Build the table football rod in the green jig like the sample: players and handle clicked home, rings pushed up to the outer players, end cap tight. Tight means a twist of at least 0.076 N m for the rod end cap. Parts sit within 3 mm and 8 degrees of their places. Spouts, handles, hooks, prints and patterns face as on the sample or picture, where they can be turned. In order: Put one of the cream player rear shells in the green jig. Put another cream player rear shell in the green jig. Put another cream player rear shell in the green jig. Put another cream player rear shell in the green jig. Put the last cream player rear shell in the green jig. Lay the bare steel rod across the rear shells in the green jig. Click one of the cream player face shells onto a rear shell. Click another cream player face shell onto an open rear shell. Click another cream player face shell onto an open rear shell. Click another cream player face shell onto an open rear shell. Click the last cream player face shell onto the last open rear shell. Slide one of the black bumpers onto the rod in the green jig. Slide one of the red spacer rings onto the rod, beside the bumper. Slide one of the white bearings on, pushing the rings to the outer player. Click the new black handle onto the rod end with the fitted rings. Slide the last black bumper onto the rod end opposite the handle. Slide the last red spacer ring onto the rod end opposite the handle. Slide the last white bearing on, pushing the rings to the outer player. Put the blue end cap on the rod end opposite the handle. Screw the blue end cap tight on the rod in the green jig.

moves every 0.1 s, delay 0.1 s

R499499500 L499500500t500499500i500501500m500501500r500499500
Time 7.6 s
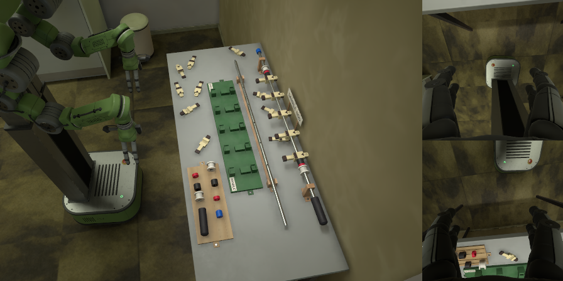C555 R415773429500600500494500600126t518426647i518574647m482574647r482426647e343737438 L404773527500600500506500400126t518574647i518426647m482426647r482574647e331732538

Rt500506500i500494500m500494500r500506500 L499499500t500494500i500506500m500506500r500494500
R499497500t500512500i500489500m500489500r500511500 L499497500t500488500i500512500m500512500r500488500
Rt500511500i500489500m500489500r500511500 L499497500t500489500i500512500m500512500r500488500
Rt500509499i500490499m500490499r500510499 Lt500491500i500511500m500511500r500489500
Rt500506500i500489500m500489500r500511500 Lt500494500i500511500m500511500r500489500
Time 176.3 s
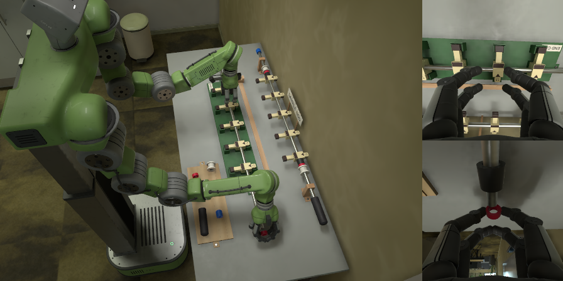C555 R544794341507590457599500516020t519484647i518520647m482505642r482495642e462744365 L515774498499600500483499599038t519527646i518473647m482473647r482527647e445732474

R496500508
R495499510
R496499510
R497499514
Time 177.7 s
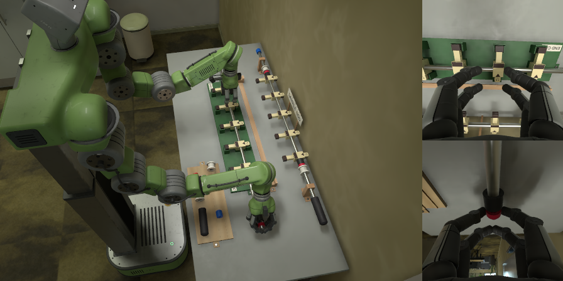C555 R542794350507590457599500516023t519483647i518521647m482506643r482493643e461744368 L515774498499600500483499599038t519527646i518473647m482473647r482527647e445732474

Ri500501500m500502500r500498500
Rt500495500i500504500m500508501r500492501
Rt500492500i500508500m500515503r500486503
Ri500506499m500516503r500485503
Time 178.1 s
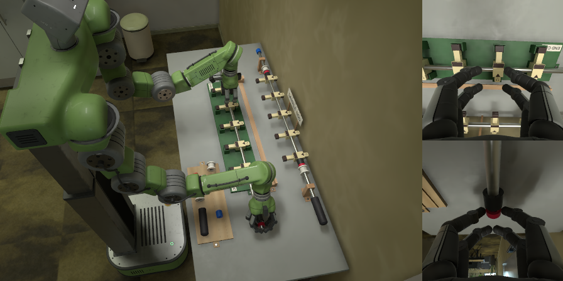C555 R542793350507590457599500516028t519480646i518524647m482509643r482490643e461744368 L515774498499600500483499599038t519527646i518473647m482473647r482527647e445732474

Rt500496500i500502499m500512502
R499497500i500498499m500507501r500493501
R496485501t500498500i500499500m500505501r500495501
R490475504m500504501r500496501
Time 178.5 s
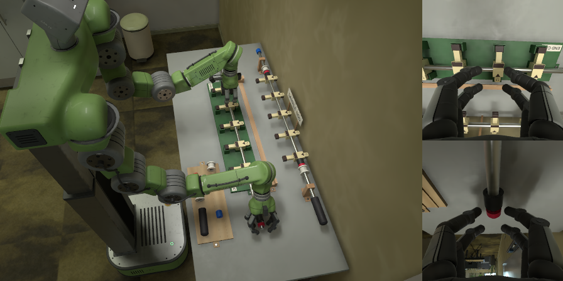C555 R542793350507590457599500516039t519473647i518528646m482524646r482476646e461744368 L515774498499600500483499599038t519527646i518473647m482473647r482527647e445732474

R472481514499500500500
R454493525498500500500
R443501530498500500500
R441502531498500501500
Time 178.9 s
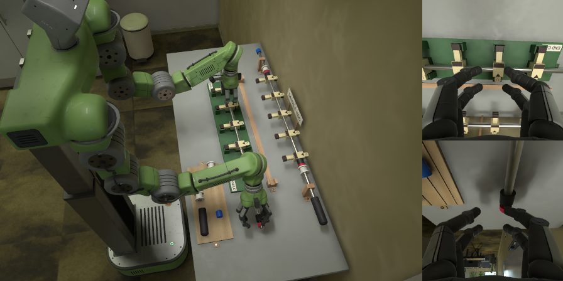C555 R531786355508589456599499516041t519472647i518528647m482528647r482472647e452746369 L515774498499600500483499599038t519527646i518473647m482473647r482527647e445732474

R442503531498501501500
R443503531498501500500
R443504531498501500500
R443504530498501501500
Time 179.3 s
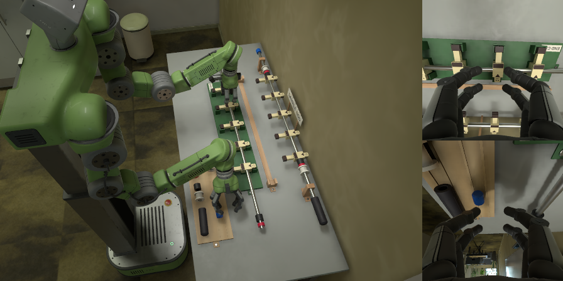C555 R507787369509588453599499516041t519472647i518528647m482528647r482472647e432749368 L515774498499600500483500599038t519527646i518473647m482473647r482527647e445732474

R448503527498501501500
R457502523
R472502514
R486501506500500501500
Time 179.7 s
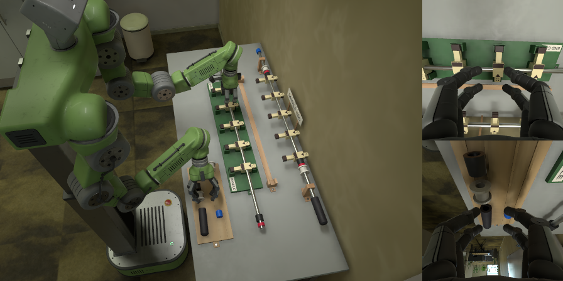C555 R486788380509587451599499516041t519471647i518528647m482528647r482472647e422745362 L515774498499600500483499599038t519527646i518473647m482473647r482527647e445732474

R495501502
hold
hold
hold
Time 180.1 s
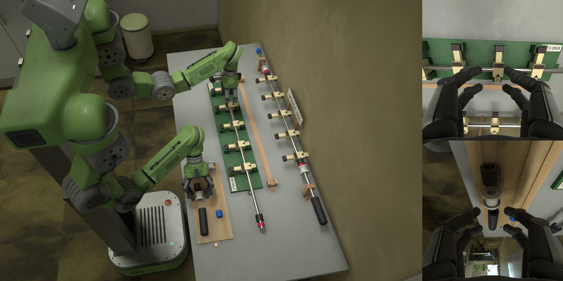C555 R483788382508587451599500516041t519472647i518528647m482528647r482472647e421743361 L515774498499600500483499599038t519527646i518473647m482473647r482527647e445732474

hold
R498508499e500501500
R498516498e499504499
R499518498
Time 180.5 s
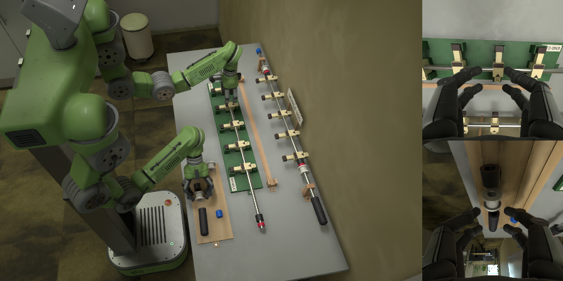C555 R482790382508587451599500516041t519472647i518528647m482528647r482472647e420744361 L515773498499600500483499599038t519527646i518473647m482473647r482527647e445732474

R500515499
R499511500
R499507500
R499503500500500500500
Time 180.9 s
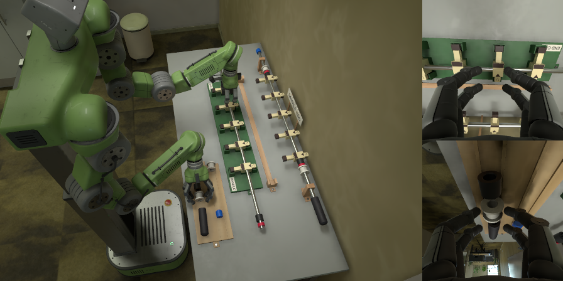C555 R482796381508587451599500516041t519472647i518528647m482528647r482472647e420747361 L515774498499600500483499599038t519527646i518473647m482473647r482527647e445733474

R499501499
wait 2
Rt500503500i500497500m500497500r500503500
Rt500508500i500492500m500491500r500508500
Rt500512500i500488500m500488500r500512500
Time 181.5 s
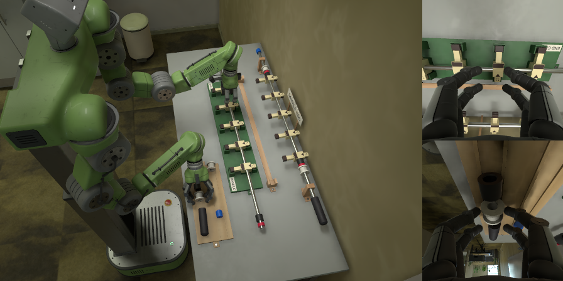C555 R482797381508587451599500516040t519472647i518528647m482528647r482473647e420747361 L515774498499600500483499599038t519527646i518473647m482473647r482527647e445733474

Rt500512500i500488500m500488500r500512500
Rt500504499i500494498m500493498r500507498
Rt500516493i500476489m500478490r500522490
Rt500528484i500460475m500465477r500535477
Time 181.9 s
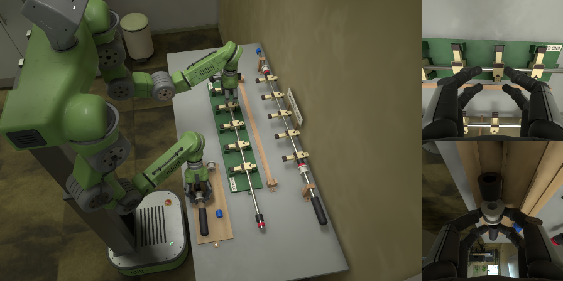C555 R482797381508587451599500516023t519481647i518520648m482515647r482485646e420747361 L515774498499600500483499599038t519527646i518473647m482473647r482527647e445733474

Rt500533480i500455470m500463473r500536474
Rm500470478r500530479
Rt500534481i500453470m500468478r500531479
Ri500453469
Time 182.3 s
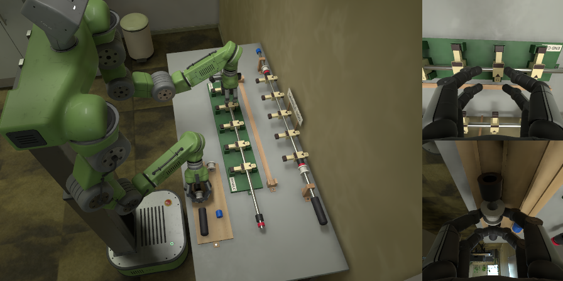C555 R482797381508587451599500516020t519483645i518519646m482505641r482495640e420747361 L515774498499600500483499599038t519527646i518473647m482473647r482527647e445733474

Rr500531478
hold
R500498499
R503487497
R510477492
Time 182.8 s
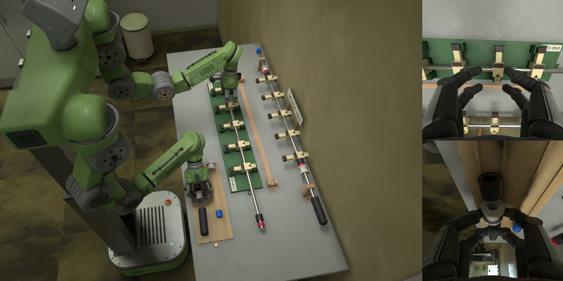C555 R482797381508587451599500516020t519483645i518519646m482504641r482495641e420747361 L515774498499600500483499599038t519527646i518473647m482473647r482527647e445733474

R526478481e509490508
R541484470e516495512
R550489464
R552491463
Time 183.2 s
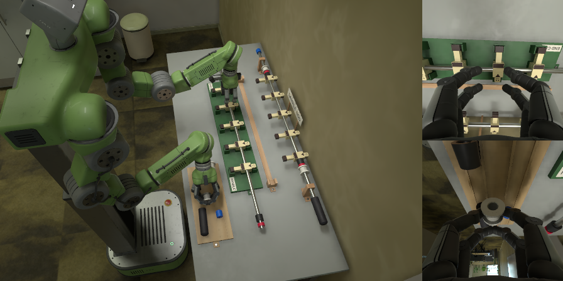C555 R493789374507587451599501516020t519483645i518519646m482504641r482495641e424744364 L515773498499600500483500599038t519527646i518473647m482473647r482527647e445732474

R553491463
R552491463
R552491462
R552492462
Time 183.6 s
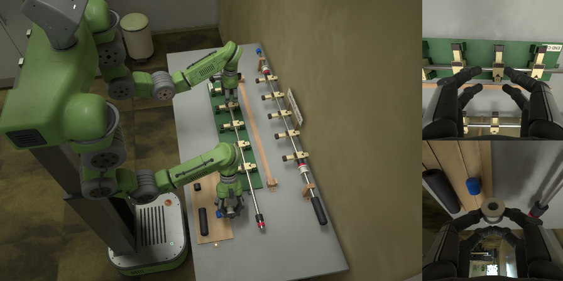C555 R515785359507587451599501515020t519483645i518519646m482504641r482495641e438744368 L515774498499600500483500599038t519527646i518473647m482473647r482527647e445732474

R552496463
R550503465
R538517474
R523528484
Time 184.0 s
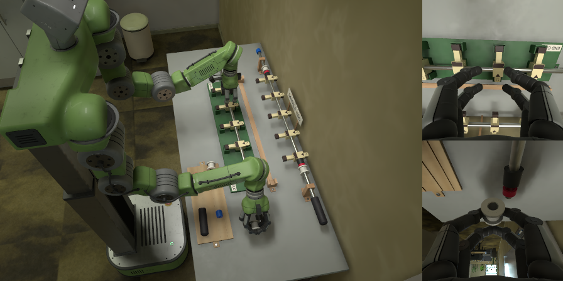C555 R537784343506587451599501515020t519483645i518519646m482504641r482495641e457741367 L515773498499600500483499599038t519527646i518473647m482473647r482527647e445732474

R509523493
R502511499
R499504501
hold
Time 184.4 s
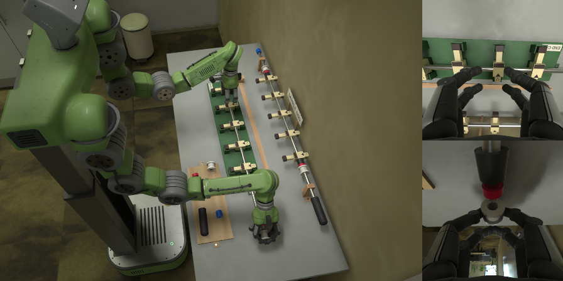C555 R544793339507587451599501515020t519483645i518519646m482504641r482495641e462741366 L515774497499600500483499599038t519527646i518473647m482473647r482527647e445732474

hold
hold
hold
hold
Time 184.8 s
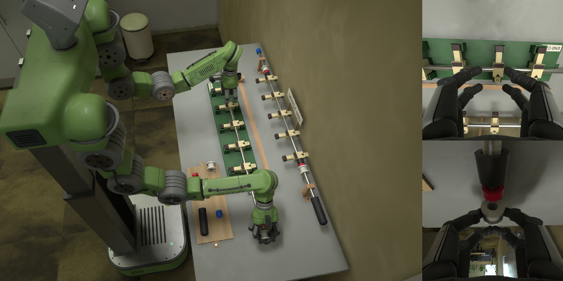C555 R544794339508587451599500516020t519483645i518519646m482504641r482495641e462741366 L515774498499600500483499599038t519527646i518473647m482473647r482527647e445732474

R498500504500499500500
R498500509499498499500
R498500512
R497500513500500500500
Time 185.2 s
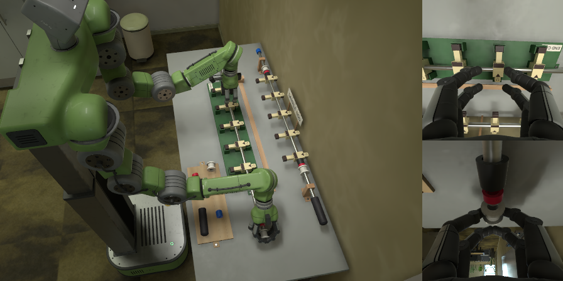C555 R544794341509586450599500517020t519483645i518519646m482504641r482495641e461742367 L515774498499600500483499599038t519527646i518473647m482473647r482527647e445732474

R496500519
R495499527
R494499534
R493499539
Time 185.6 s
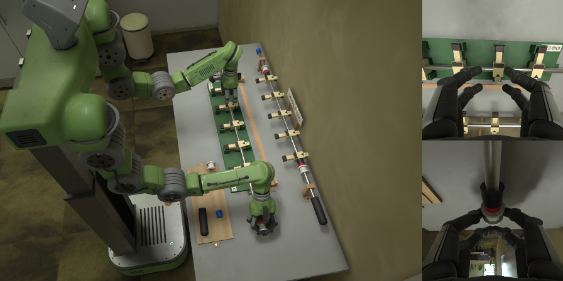C555 R542794348509586450599500517020t519483646i518519646m482504641r482495641e460742369 L515774497499600500483499599038t519527646i518473647m482473647r482527647e445732474

R492499542
R492499542
R492499543t500533482i501452468m500468477
R492499543
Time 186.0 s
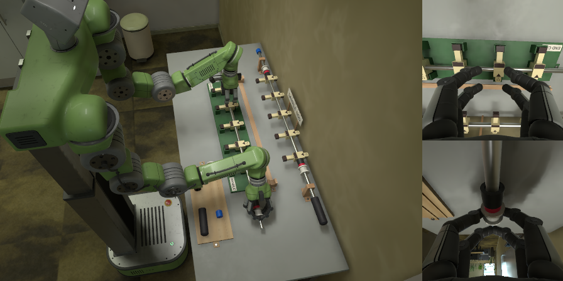C555 R540794364509586450599500517020t519483646i518519646m482504641r482495641e460742374 L515773497499600501483499599038t519527646i518473647m482473647r482527647e445732474

R492499542
R492499542
R493499542
R493499541
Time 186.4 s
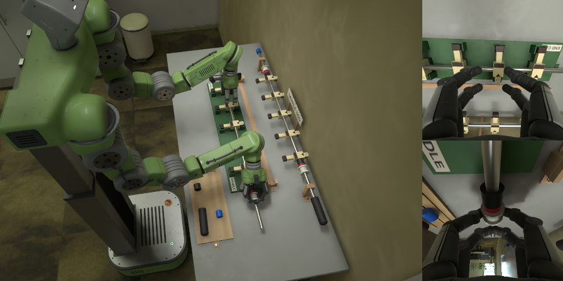C555 R537794380509586449599500517020t519483646i518519646m482504641r482495641e461740381 L515773497499600501483499599038t519527646i518473647m482473647r482527647e445732474

R493499536
R494499529
R496499522
R497499516
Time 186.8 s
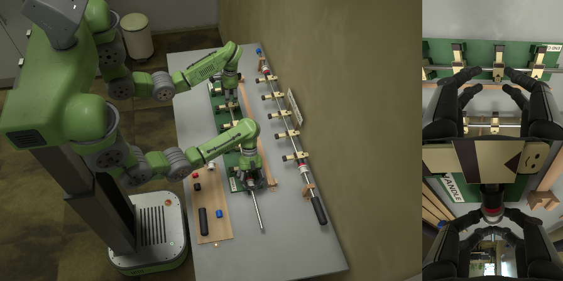C555 R535794394509586449599500517020t519483646i518518646m482504641r482495641e463738387 L515774497499600501483499599038t519527646i518473647m482473647r482527647e445732474

R497499509
R497499506
R498499504
R499499502
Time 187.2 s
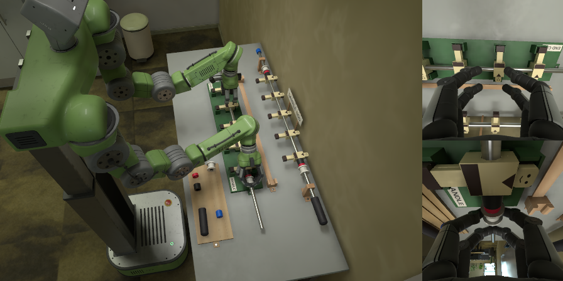C555 R535794396509586450599500517020t518483646i518518646m482504641r482495641e463737388 L515773497499600501483499599038t519527646i518473647m482473647r482527647e445732474

hold
hold
hold
hold
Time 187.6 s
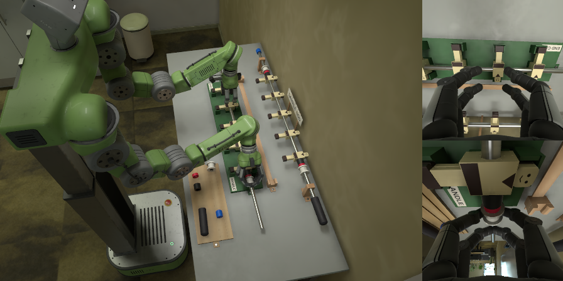C555 R535794396509586450599500517020t518483646i518518646m482504641r482495641e463737388 L515773498499600500483499599038t519527646i518473647m482473647r482527647e445732474

Rt500518492i500473488m500482490r500518490
R498498503t499500500i500499500m500499500r500501500
Rt500499500i500501500m500501500r500499500
R499498502t500499500i500501500r500499500
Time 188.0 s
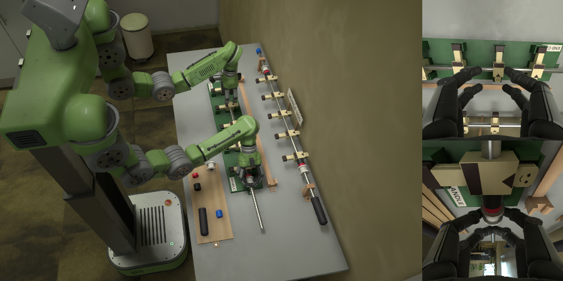C555 R535794397509586450599500517021t518482646i518519647m482505642r482494642e463737388 L515773497499600501483499599038t519527646i518473647m482473647r482527647e445732474

R499498501t501499499i500501499m500501499r500499499
Rt501498499i500501499m500502499r500498499
Rt501491499i500508499m500514502r500487502
Rt500489500i500510500m500517504r500483504
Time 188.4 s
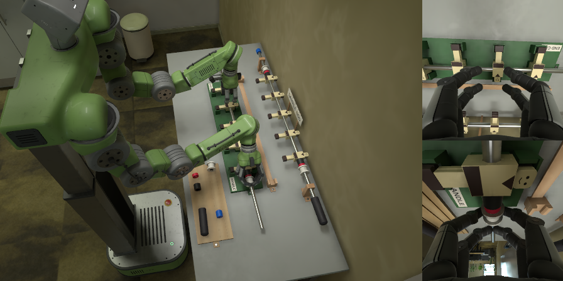C555 R534794397509586450599500517027t518479646i518522647m482507642r482492642e463737388 L515774498499600500483499599038t519527646i518473647m482473647r482527647e445732474

Ri500510500m500516504r500484504
Rt500499501i500503501m500510503r500490503
R499497499i500498500m500506501r500494501e501496500
R499489499r500497501
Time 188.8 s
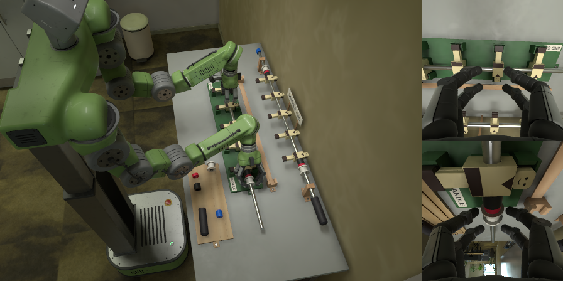C555 R534793397509586450599500517047t518469646i518531646m482525646r482475646e463737388 L515774498499600500483500599038t519527646i518473647m482473647r482527647e445732474

R499478499
R499468499t500501500
R499461499
R499465499
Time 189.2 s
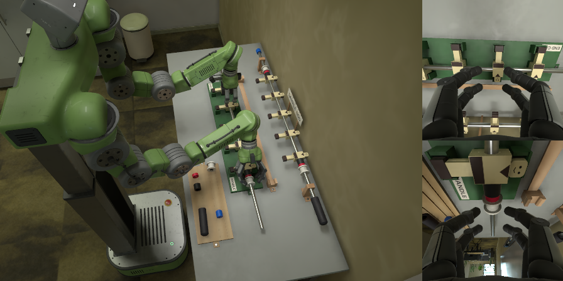C555 R535785397509586451598500517041t519471647i518529646m482528646r482472647e463735388 L515774498499600500483499599038t519527646i518473647m482473647r482527647e445732474

R499473499
R499484499
hold
hold
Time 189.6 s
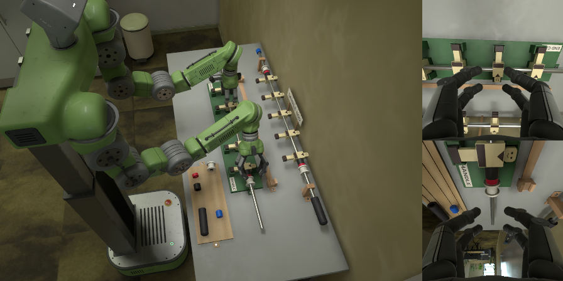C555 R534774397509587451598500517041t519472647i518528646m482528646r482472647e463730388 L515774498499600500483500599038t519527646i518473647m482473647r482527647e445732474

hold
B499500500
B490499500
B475497501
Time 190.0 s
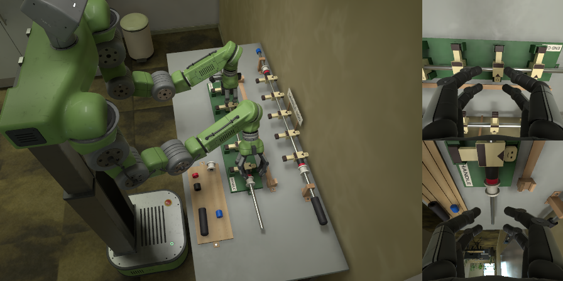C555 R534774397509586450599500517041t519472647i518528646m482528646r482472647e463730389 L515774498499600500483500599038t519527646i518473647m482473647r482527647e445732474

B461495502
B456494502
B461495502
B475497501
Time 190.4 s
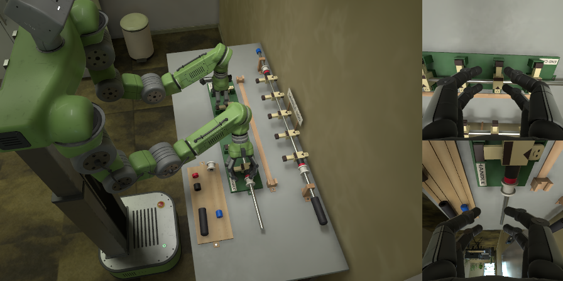C555 R521774394509586450598500517041t519472647i518528646m482528646r482472647e449730385 L502774495499600500483500599038t519527646i518473647m482473647r482527647e430732470

hold
hold
hold
hold
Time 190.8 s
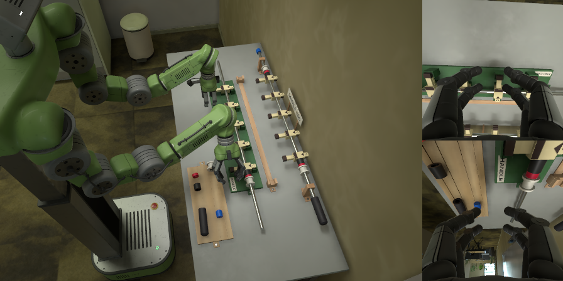C555 R513773392509586451598499518041t519472647i518528646m482528646r482472647e444730384 L493773492500600501483499598038t519527646i518473647m482473647r482527647e425732469

hold
hold
hold
hold
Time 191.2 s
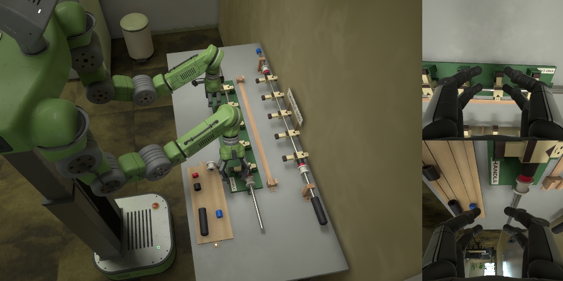C555 R516774393509586450598500518041t519472647i518528646m482528646r482472647e444730383 L496774493499600500483500598038t519527646i518473647m482473647r482527647e425732468

hold
hold
R501501500
R497503499e500504500 L497502499e500504500
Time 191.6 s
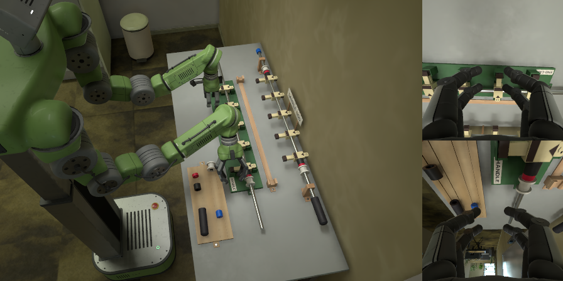C555 R515774393509586450598500518041t519472647i518528646m482528646r482472647e444730383 L495774493499600500483499598038t519527646i518473647m482473647r482527647e425732469

R496508498e500510500 L496507498e500510500
R497511498e501514500 L496512499e501514500
R499510499e502511501 L499510499e502511501
hold
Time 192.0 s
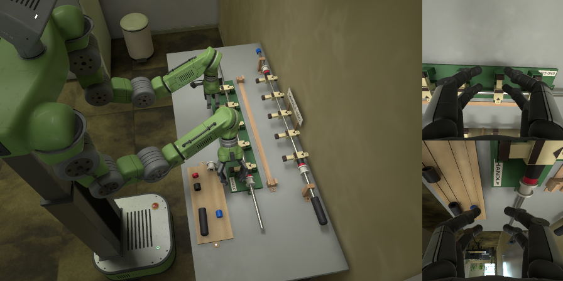C555 R515777392509586450598500518041t519472647i518528646m482528646r482472647e444734383 L495777493499600500483499598038t519527646i518473647m482473647r482527647e425736468

hold
hold
R498499499 L498499499
hold
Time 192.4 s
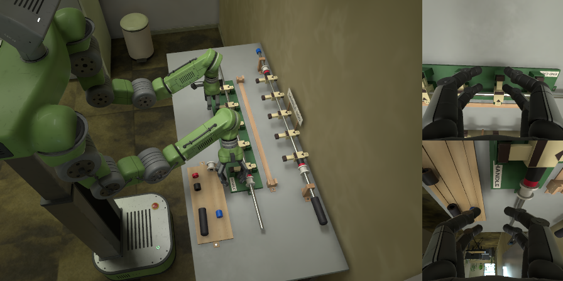C555 R515779393509586450598500518041t519472647i518528646m482528646r482472647e444735383 L495778493499600500483500598038t519527646i518473647m482473647r482527647e425737468

R495500494502500500500t500499500m500501500r500499500
R487505482507501501500
R477510468512502501500
R467513456517502502500
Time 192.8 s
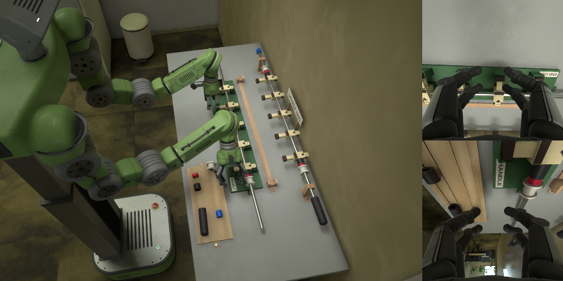C555 R513779390508588454599500517041t519471647i518528646m482528646r482472647e442737380 L495778493499600500483500598038t519527646i518473647m482473647r482527647e425737468

R462515448519502503500
R460517445520503504500
R461517447520503504500
R465515454518502503500
